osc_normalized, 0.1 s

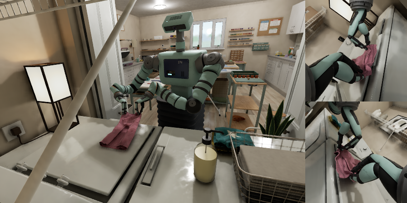R 401 -216 67, 27 29 -92, 41 83 38, 0, tips 13 31 105, 19 41 105, 2 40 105. L 360 -128 68, 36 4 -93, -87 37 -32, 0, tips 14 -27 105, 19 -39 104, 4 -40 105. Base. Camera 1015 464 470, -76 -55 -35, -57 82 -6

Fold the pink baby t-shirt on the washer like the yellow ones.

[-0.024, 0.002, 0.015, 0.005, -0.017, -0.007, 1.00, 0.000, 0.000, 0.000, 0.000, 0.000, 0.000, 0.000, 0.000, 0.000, -0.023, 0.002, 0.016, 0.005, -0.010, -0.007, 1.00, 0.000, 0.000, 0.000, 0.000, 0.000, 0.000, 0.000, 0.000, 0.000, 0.000, 0.000, 0.000]
